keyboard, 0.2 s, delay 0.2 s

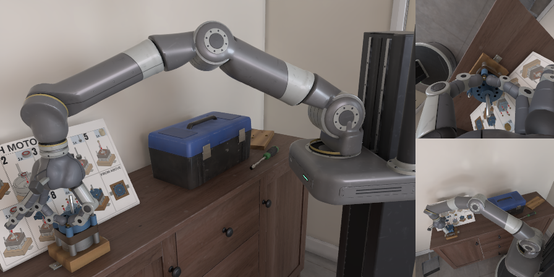R -344 440 735, 1 100 -1, -99 1 13, 6, tips 0 -16 158, 30 123 158, 0 13 160, -30 120 161. Base. Camera 555, -1 31 95, 100 3 0

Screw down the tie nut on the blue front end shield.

> e10 x6 thumb 0 -1 -3 index 0 -2 1 middle 0 -3 -4 ring 0 -4 3
